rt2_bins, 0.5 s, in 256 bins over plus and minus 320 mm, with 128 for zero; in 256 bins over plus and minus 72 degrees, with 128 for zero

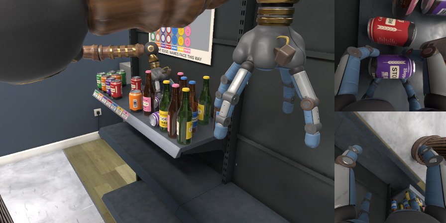R 504 -646 299, 0 0 -100, 0 100 0, 195, tips 0 -110 179, 109 0 179, 0 109 179, -109 0 179. L 805 158 35, 4 -34 -94, -63 -74 24, 92, tips 0 58 179, 56 2 178, -3 -53 178, -54 -2 178. Base. Camera 81 -921 502, 53 76 -38, 82 -57 1

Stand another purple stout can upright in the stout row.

0 128 128 128 128 128 128 0 128 128 128 128 128 128 128 128 128 128 128 128 126 130 166 130 120 118 155 128 128 128 128 128 128 128 128 128 128 129 128 128 128 128
